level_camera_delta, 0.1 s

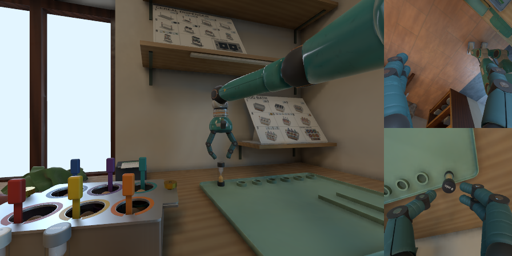R 115 105 628, 1 100 0, -100 1 1, 39, tips 0 -29 145, 12 27 147, -12 27 146. L -429 -13 -330, 0 100 0, 70 0 72, 126, tips 0 75 145, 12 -74 147, -12 -74 147. Base. Head -46 0. Camera 230, 0 0 100, 100 0 0

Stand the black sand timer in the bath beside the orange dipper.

R500513498500539500499t500502500i500498500m500499500
